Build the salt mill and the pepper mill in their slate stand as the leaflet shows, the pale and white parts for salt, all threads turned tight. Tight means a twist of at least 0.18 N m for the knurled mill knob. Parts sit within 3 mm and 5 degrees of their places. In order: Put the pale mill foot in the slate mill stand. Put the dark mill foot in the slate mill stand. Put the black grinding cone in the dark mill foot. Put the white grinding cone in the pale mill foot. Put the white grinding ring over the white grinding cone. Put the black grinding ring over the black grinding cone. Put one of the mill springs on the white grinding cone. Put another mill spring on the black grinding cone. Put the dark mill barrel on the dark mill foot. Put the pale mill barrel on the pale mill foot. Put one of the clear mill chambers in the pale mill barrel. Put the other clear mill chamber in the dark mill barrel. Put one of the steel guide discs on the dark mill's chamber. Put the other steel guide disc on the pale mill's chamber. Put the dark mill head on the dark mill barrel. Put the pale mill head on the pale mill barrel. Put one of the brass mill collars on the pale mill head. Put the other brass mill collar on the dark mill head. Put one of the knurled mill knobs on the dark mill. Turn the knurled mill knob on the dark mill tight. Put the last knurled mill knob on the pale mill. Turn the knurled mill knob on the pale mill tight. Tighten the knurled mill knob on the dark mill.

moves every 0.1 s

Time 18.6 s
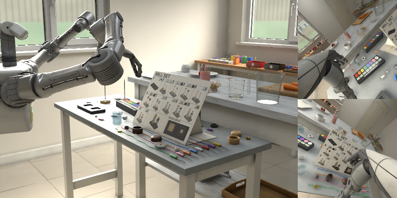C512 R472558656500600500594500534103t509490633i525612635m507613635r489613631e460537567 L439546776500600500406500467104t509510633i525388635m506387635r489387631e347543801

R499499499 L499499499
R499498499 L499497499
R499494499e501496500 L499493499e503495500
R499488499e501489500 L499488499e502489500
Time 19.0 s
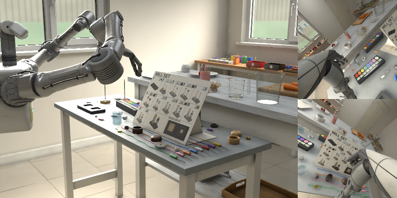C512 R472556656500600500594500534103t509490633i525612635m507613635r489613631e460536567 L439545776500600500406500466104t509510633i525388635m506387635r489387631e347543801

R499482499e500483500 L499482498e502483500
R499477499e500481501 L499477498e503481499
R499475498e500480502 L499475499e505481499
R499476499e501481501 L499476499e505481500
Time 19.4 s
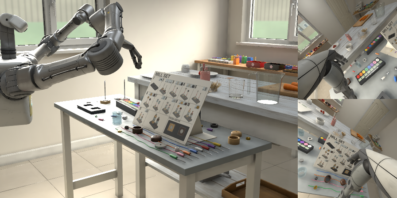C512 R472547656500600500594500534103t509490633i525612635m507613635r489613631e460528567 L439535776500600500406500467104t509510633i525388635m506387635r489387631e347535801

R500476499e501479501 L499476499e503479500
R499477499e501479500 L499477499e502478500
R499478499e500479500 L499478499e502479500
R499478499e500480501 L499477499e503480500
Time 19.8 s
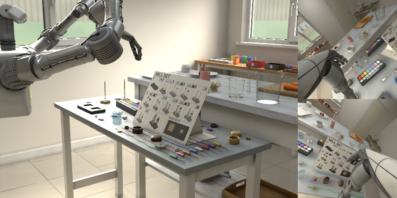C512 R472537656500600500594500534103t509490633i525612635m507613635r489613631e460518567 L439526776500600500406500466104t509510633i525388635m506387635r489387631e348525801

R499479499e501481501 L499478499e503481500
R499479499e501480500 L499478499e502480500
R499478499e501479500 L499478499e502478500
R499476499e500478501 L499476498e502478500
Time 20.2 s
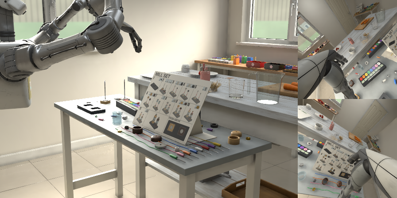C512 R472528656500600500594500534103t509490633i525612635m507613635r489613631e460509567 L439517776500600500406500466104t509510633i525388635m506387635r489387631e348516801

R499478499e501480501 L499478498e503480500
R499479499e501480500 L499478499e503480500
R499477499e501479500 L500477499e502478500
R499476498e500478500 L499476499e502477500
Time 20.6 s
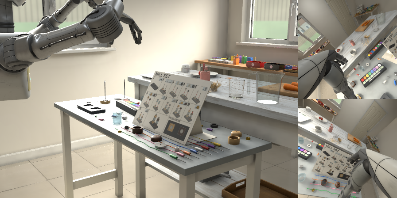C512 R472518656500600500594500534103t509490633i525612635m507613635r489613631e460500567 L439507776500600500406500467104t509510633i525388635m506387635r489387631e348507801

R499477498e501479500 L499477499e502479500
R499479499e501480500 L499479499e502480500
R499483499e501482500 L499482498e501481500
R499488499e501488500 L499487499e500486500
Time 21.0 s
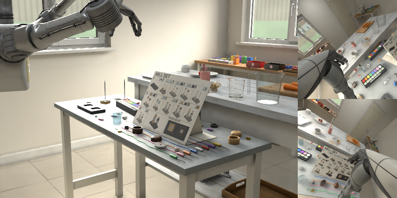C512 R472511656500600500594500534103t509490633i525612635m507613635r489613631e460491567 L439499776500600500406500467104t509510633i525388635m506387635r489387631e347497801

Re501495500
L499498499
hold
hold
hold
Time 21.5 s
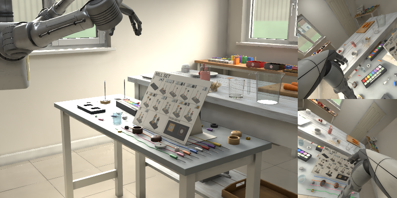C512 R472510656500600500594500534103t509490633i525612635m507613635r489613631e460489567 L439499776500600500406500467104t509510633i525388635m506387635r489387631e346495801

hold
B501500506
B504501519
B507502535
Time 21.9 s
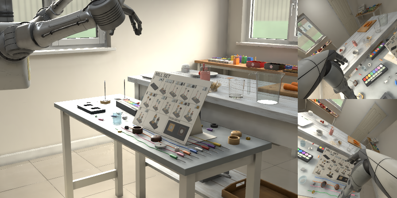C512 R472510661500600500593500537103t509490633i525612635m507613635r489613631e462489570 L435498780500600500407500463104t509510633i525388635m507387635r489387631e343495801

B509503548
B512503560
B513504568
B514504573
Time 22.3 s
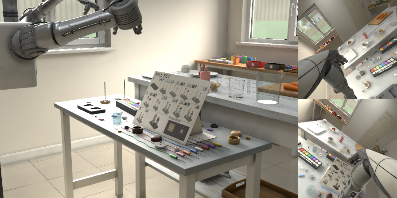C512 R472510686500600500586500551103t509490633i525612635m507613635r489613631e477489596 L417499797500600500414500449104t509510633i525388635m506387635r489387631e321495804

B514504572
R498498498 B514504570
B512504563
B510503553
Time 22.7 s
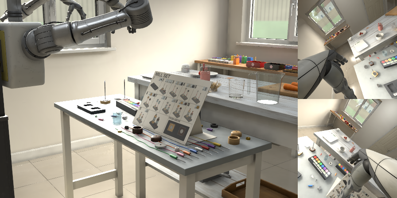C512 R464510720500600499573500569103t509490633i525612635m507613635r489613631e488489630 L386499817500600500427500431104t509510633i525388635m506387635r489387631e294495802

B508502539
B505501524
hold
hold
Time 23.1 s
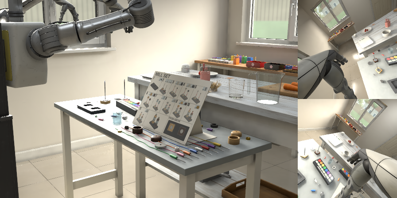C512 R461510729500600499569500573103t509490633i525612635m507613635r489613631e491489644 L377499820500600500431500427104t509510633i525388635m506387635r489387631e283495800

hold
hold
hold
hold
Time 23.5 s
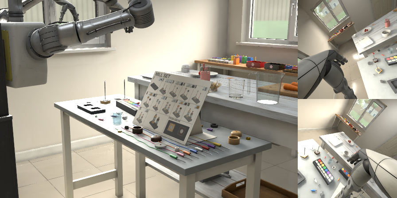C512 R461510729500600500569500573103t509490633i525612635m507613635r489613631e491489644 L377499820500600500431500427104t509510633i525388635m506387635r489387631e283495800

hold
hold
hold
Li499500500m500503500
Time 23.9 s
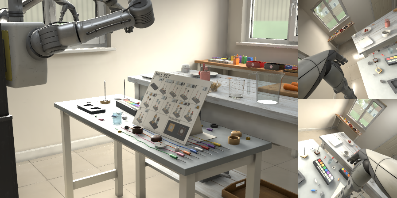C512 R461510729500600500569500573103t509490633i525612635m507613635r489613631e491489644 L377499820500600500431500427104t509510633i525388635m506387635r489387631e284495800

Li497500500m499521497r499514501
Li494500500m499551481r498542493
Li493500500m500557455r500564464
Lm501538452r501549446
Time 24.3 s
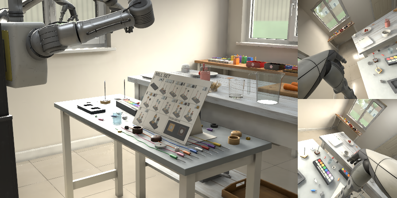C512 R461510729500600500569500573103t509490633i525612635m507613635r489613631e491489644 L377499820500600500431500427076t509510633i518388634m506448601r488447608e284495800

Lm501513468r502523456
Lr501504480
Lr501501493
Lt500497500i499501500r500499495
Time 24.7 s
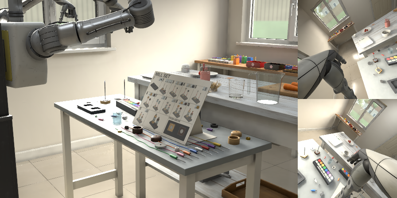C512 R461510729500600500569500573103t509490633i525612635m507613635r489613631e491489644 L377499820500600500431500427072t509510633i517389635m506453581r489457575e284495800

L501506500498499498500t501494501i500504501r500499496
L503515501496498496500t502492500i500507500
L505529502496498495500t502491500i500507499
L507541503496498494500t502490500i500507499
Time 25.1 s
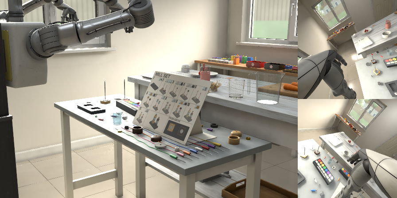C512 R461510729500600500569500573103t509490633i525612635m507613635r489613631e491489644 L379508821505600495433500426056t510499634i516400635m506453581r489456572e281498800

L509548503496498495500t502490500i500507499
L510550503496498495500t501494500i500505500
L512550503497498496500t501495500i500506500
L512550502497499496500t500494500i500507500m500500499r500500499
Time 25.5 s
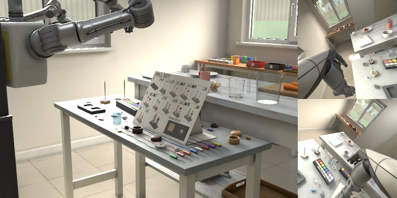C512 R461510729500600500569500573103t509490633i525612635m507613635r489613631e491489644 L384529823512599490435500424044t512490634i516408635m506453581r489456571e277508800

L513550502497499496500t500499500i500501500r500501500
L515549502497498496500t500500501i499500500
L517549502497498496500t500501500i500499500
L519548502497498495500
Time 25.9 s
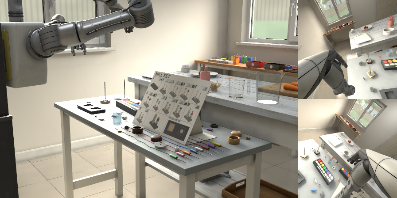C512 R461510729500600500569500573103t509490633i525612635m507613635r489613631e491489644 L391550824518597485437499423042t512489634i516409635m506453580r489457572e278520801

L521547502497498495500r500499500e513533503
L522546501497498496500
L524545500498498496500
L525545499498498495500
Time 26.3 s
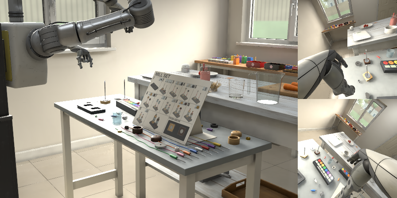C512 R461510729500600500569500573103t509490633i525612635m507613635r489613631e491489644 L401570825524595481439500421042t512489634i516409635m506453580r489456571e284534802

L526545498497498495500
L526545498497498495500
L526544498497498495500
L525545497497498495500
